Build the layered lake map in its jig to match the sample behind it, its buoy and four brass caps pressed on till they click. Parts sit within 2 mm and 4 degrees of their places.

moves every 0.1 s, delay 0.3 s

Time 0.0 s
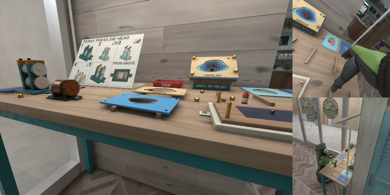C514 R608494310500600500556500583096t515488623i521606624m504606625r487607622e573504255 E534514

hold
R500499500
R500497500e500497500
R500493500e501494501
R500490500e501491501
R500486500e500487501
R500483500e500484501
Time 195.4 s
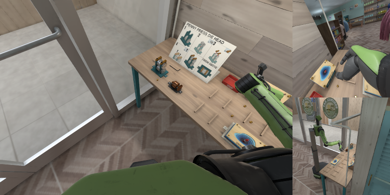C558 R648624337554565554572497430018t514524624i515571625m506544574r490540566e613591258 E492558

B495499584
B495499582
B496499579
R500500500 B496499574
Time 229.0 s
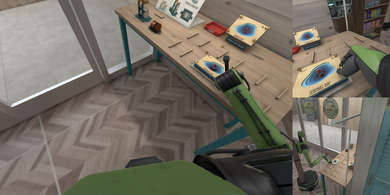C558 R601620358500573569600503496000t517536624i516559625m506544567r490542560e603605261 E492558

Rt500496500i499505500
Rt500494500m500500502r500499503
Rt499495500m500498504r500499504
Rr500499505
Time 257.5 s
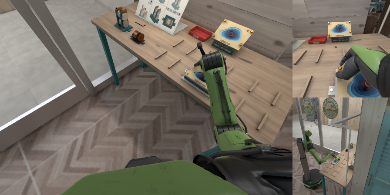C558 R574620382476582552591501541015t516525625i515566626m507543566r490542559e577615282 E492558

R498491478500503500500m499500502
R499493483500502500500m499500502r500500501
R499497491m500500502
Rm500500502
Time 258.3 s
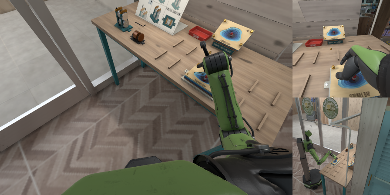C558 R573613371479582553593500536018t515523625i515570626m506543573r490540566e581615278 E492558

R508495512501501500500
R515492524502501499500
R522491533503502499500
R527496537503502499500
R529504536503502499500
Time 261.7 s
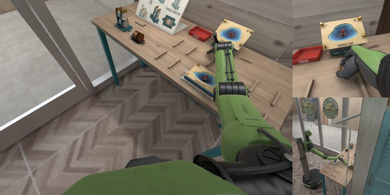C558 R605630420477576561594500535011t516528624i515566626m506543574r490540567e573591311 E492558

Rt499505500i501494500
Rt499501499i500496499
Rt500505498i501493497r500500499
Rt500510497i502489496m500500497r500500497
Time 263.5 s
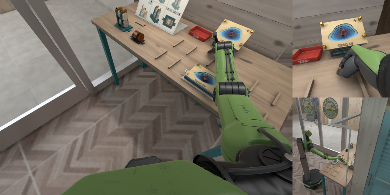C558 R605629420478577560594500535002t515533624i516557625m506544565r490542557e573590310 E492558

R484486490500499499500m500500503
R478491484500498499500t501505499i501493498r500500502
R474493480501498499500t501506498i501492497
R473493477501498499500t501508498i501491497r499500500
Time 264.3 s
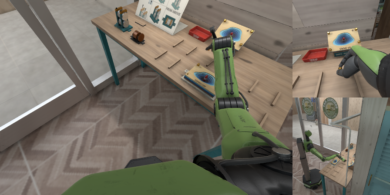C558 R593617410479577561593497537003t515533624i516557626m506545566r490542559e576602300 E492558

R468490465501496500500i501488495
R468493462501496500500
R469496460500497501500
R471500458499497501500
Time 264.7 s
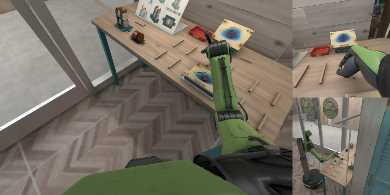C558 R583613399477576561592496539002t516534624i516557626m506545564r490543557e577610291 E492558

R473504456499496501500
R474509455498496501500
R476514455497496502500
R480514462497496502500
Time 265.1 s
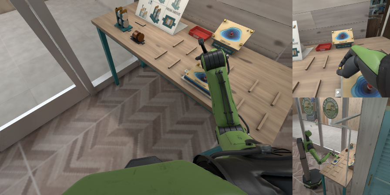C558 R569610380474575560590496544002t516533624i516557625m506545563r490543556e578616280 E492558

R485510474498497501500
R491506486499498501500
Rt501508498i501492498
Rt501505499i501495499m500500501
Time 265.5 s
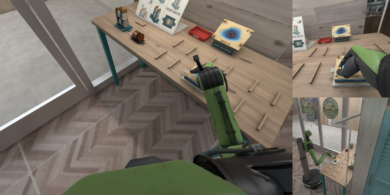C558 R560615362469576557587499549002t516533624i516557625m506545563r490543556e580621266 E492558

Rm500500502r500499501
Rm500500503r500499502
hold
hold
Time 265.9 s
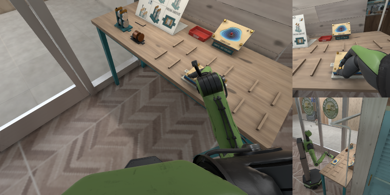C558 R558616358467576556586500551003t516533624i516558626m506545563r490543556e580622263 E492558

R499500504
R498500508500499500500
R497501513
R496501515499499500500
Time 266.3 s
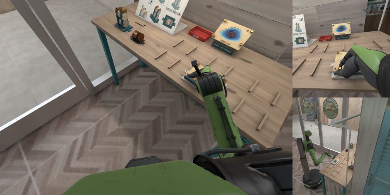C558 R558616358467576555586500551003t516533624i516558626m506545566r490542558e579622263 E492558

R497501513500499500500
R498503509500499500500
R499504504500499500500m500499501r500499501
R500504501
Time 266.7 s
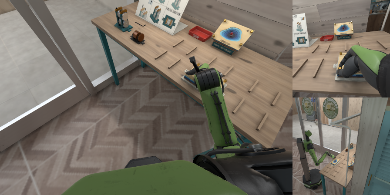C558 R556617364466577554585501552003t516533624i516558626m506545566r490542558e576622267 E492558

R500504500
R500503500
R500503500
R500503500500499500500
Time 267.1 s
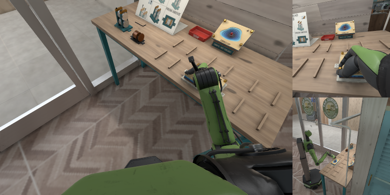C558 R556618365465577554585501553003t516533624i516558626m506544567r490541559e574623268 E492558

R500503500
R500502500
hold
hold
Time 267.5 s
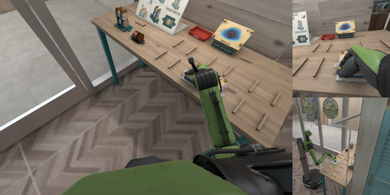C558 R556620365465577554584500554002t516533624i516558626m506544567r490541559e575623267 E492558

hold
Rt500503499i500497499
Rt500501500i500499500
Rt500498500i500502500
Rt500497500i500503500
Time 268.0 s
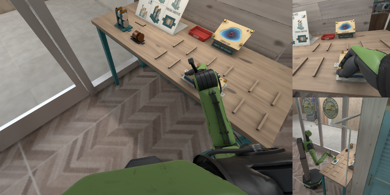C558 R556620365465577554584500554002t516533624i516558626m506544567r490541559e575623267 E492558

Rt500496500i500504500
Rt500495500i499508500m500500502r500500502
Rt499498500i499506499r500499504
Ri499503499m500501504r500499505
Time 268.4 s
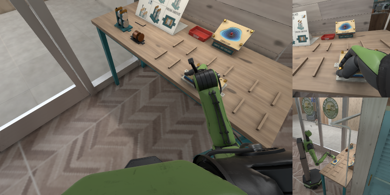C558 R556620365465577554584500554006t516531624i516560626m506544567r490541559e575623267 E492558

Rr500499504
Rm500500502
R500497499500500500500t500503500i500498500m500499503r500500502
R500491498500501500500t501511498i502491498m500499501r500501500
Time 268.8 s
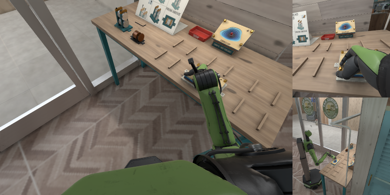C558 R556620365465577554584500554012t515528625i515566625m507544570r490540564e575623267 E492558

R500490498t500505500i501495500m500500502r500500501
Rt500504500
R500499500t499501501i499499501
Rt500503500i500497500
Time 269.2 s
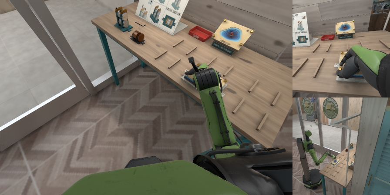C558 R556618365466577554585500553003t516534624i516561624m507543573r490540565e575623267 E492558

Rt500504500i500496500
Rt500505500i501496500
Ri500496500
Rt499504500i500496500
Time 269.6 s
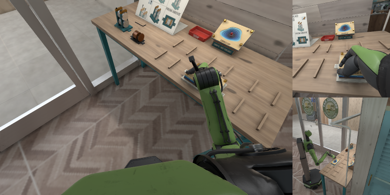C558 R556617365466577554585500553000t515536624i516559625m507544574r490540566e575622268 E492558

Rt499503500i500496500
hold
R500501500t501510496i502490496m500500499r500500499
R500504500t502520492i503481492m500500497r500500497
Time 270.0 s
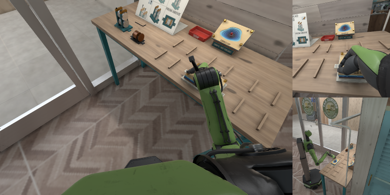C558 R556617365466577554585500553000t515541625i516555626m507544574r490540566e575622268 E492558

R501506500t503521491i504480491
R501508501499500500500t501512496i500490496m500500497r500500497
R502509502t499503499i497498499m500500497r500500497
R503511502498501500500t500508497i500494497m500500497
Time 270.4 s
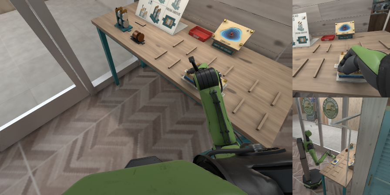C558 R556618365466577554585500553000t516543624i520551625m507544572r490540564e575623268 E492558

R504511501497501500500t501510497i501491497m500500497r500501498
Rt500511496i501489496
R503506502498500500500t500509497i501491497m499500500
R501499501500500500500t499500499i500499499m500500503r500500502
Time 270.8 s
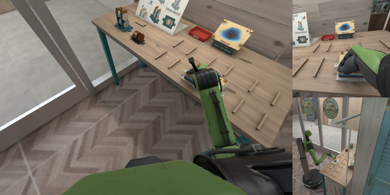C558 R556619366465576554585501553000t516542624i517553625m507544568r490540561e575623268 E492558

R500496501t499493500i499505500m500500506r500499505
R500496501t499485500i498514500m500500506r500499506
R500497500
hold
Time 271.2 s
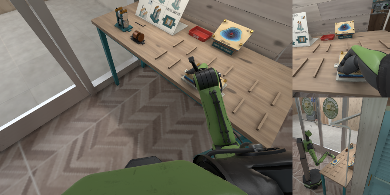C558 R556618365466577554585501553000t516542624i517554625m506544569r490541561e575623268 E492558

Rt500496500
hold
hold
hold
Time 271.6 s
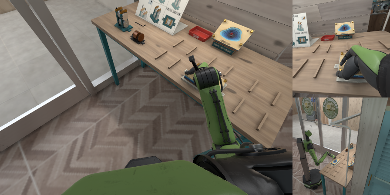C558 R556617365466577554585501553011t515528624i515566625m506544574r490540566e575622268 E492558

R500502499
R500506500500499500500
R500508500
R500509500500499500500
R500507500
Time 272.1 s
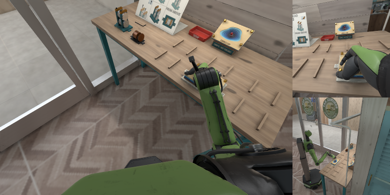C558 R556618365466577554585501553013t515527624i515567626m506544574r490540566e575622268 E492558

hold
R500502500
hold
hold
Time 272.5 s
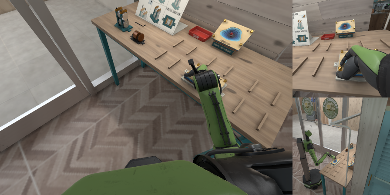C558 R556621365465577554584500554013t515527624i515567625m506544574r490540566e575623266 E492558

Rt500505500i500495500
hold
Rt500505500i500494500
Rt500504500i500494500
Rt500504500i501493499
Rt500499500i501491499
